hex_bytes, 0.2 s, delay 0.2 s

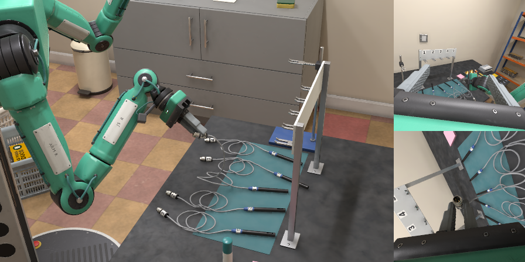R -22 829 1230, 71 54 -45, -37 83 42, 15. L -129 522 1637, 46 7 -88, -89 -2 -46, 110. Camera 1052, -2 56 83, 100 4 0

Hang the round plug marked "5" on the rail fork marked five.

88D6BB84188E7BE4EEFFC800800800800800800000
